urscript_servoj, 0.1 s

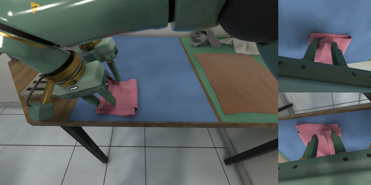R joints 147 -17 -102 79 -106 117 -130, 502 95 33, 13 -32 -94, 1 95 -32, 34. L joints 122 34 -80 94 -106 107 28, 600 92 31, -12 -31 -94, 1 -95 31, 34. Torso joints 36. Base. Head 0 49. Camera 308 1 294, 66 0 -75, 0 -100 0
servoj([2.5577, -0.2968, -1.7844, 1.3807, -1.8428, 2.0410, -2.2714]) # right
rq_move(176) # right
servoj([2.1217, 0.5848, -1.4030, 1.6425, -1.8442, 1.8742, 0.4812]) # left
rq_move(176) # left
set_torso([0.036])
set_base([0.000, 0.000, 0.0000])
set_head([-0.0001, 0.8482])

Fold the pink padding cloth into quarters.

servoj([2.5289, -0.2344, -1.7320, 1.4419, -1.8516, 1.9820, -2.2039]) # right
rq_move(164) # right
servoj([2.1722, 0.5483, -1.4519, 1.6214, -1.8727, 1.9303, 0.4754]) # left
rq_move(165) # left
set_base([0.000, 0.000, 0.0001])
set_head([-0.0001, 0.8469])
